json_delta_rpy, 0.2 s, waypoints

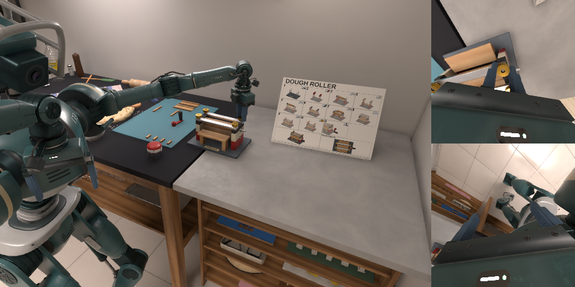R 199 -120 1133, 0 -1 -100, -84 -54 1, 110. L 553 527 1041, 0 0 -100, 66 -75 0, 25. Base. Camera 637 -556 1573, -15 84 -52, 98 18 0

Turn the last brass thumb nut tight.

{"right": {"position": {"x": 0.0, "y": -0.1, "z": 0.0}}, "left": {"position": {"x": 0.0, "y": 0.1, "z": 0.1}, "rotation": {"roll": 0.0, "pitch": 0.0, "yaw": -26.7}, "grip": 0.00}}
